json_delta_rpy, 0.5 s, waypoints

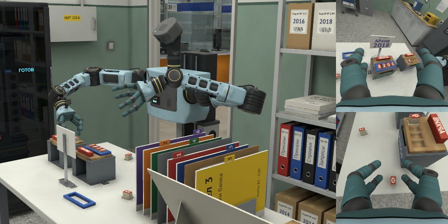R 489 -183 97, 3 76 -65, 100 -4 0, 44, tips 19 -30 131, 19 30 131, -19 30 131, -19 -30 131. L 495 211 297, 80 -46 -38, -34 -88 33, 112, tips 19 66 131, 19 -66 131, -19 -66 131, -19 66 131. Base. Camera 1365 1530 596, -63 -75 -21, -77 64 1

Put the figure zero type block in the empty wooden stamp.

{"right": {"position": {"x": -1.7, "y": 0.6, "z": -10.9}, "rotation": {"roll": -0.3, "pitch": 0.1, "yaw": 1.4}, "index": {"index_x": 0.0, "index_y": 0.1, "index_z": -0.1}, "middle": {"middle_x": 0.0, "middle_y": 0.0, "middle_z": -0.2}, "ring": {"ring_x": 0.0, "ring_y": 0.6, "ring_z": 0.0}}, "left": {"position": {"x": -0.2, "y": -0.1, "z": 0.2}, "rotation": {"roll": 0.0, "pitch": -0.1, "yaw": 0.0}}, "base": {"forward": 0.0, "left": 0.2, "turn_left": 0.0}}
